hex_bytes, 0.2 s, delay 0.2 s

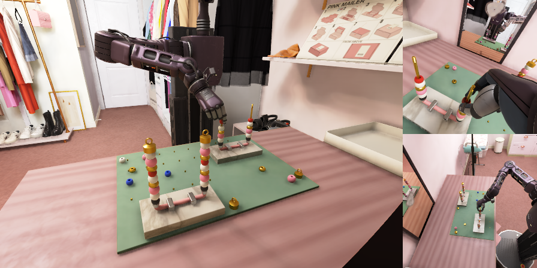R 72 220 612, 38 91 17, 40 0 -92, 6, tips 14 26 105, 13 51 106, 5 38 53, -9 37 47, -18 35 43. Base. Camera 370, 0 41 91, 100 -1 0

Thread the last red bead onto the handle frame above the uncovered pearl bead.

7FE7FD804800800800FFF800800800800800800800800800800800800800800800800800800
